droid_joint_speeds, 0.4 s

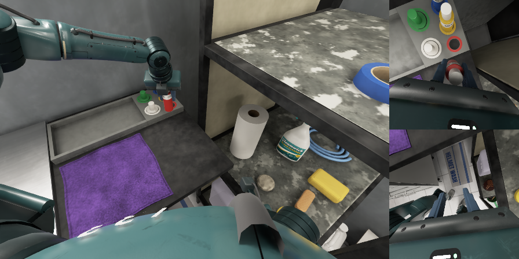R joints -6 18 -42 138 15 -95 8, 250 -31 919, 21 38 -90, 70 -70 -13, 42. L joints 102 39 -119 86 83 -60 64, 588 252 1017, 32 8 -94, 24 -97 0, 33. Torso joints 496. Base. Head 15 48. Camera 105 20 1422, 65 17 -74, 26 -97 0

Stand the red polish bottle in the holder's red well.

[0.00, 0.00, 0.00, 0.00, 0.00, 0.00, 0.00, 0.62, -0.28, -0.30, 0.13, -0.85, 0.17, 0.03, -0.32, 0.73, 0.000, 0.000, 0.000, 0.000, 0.00, 0.00]
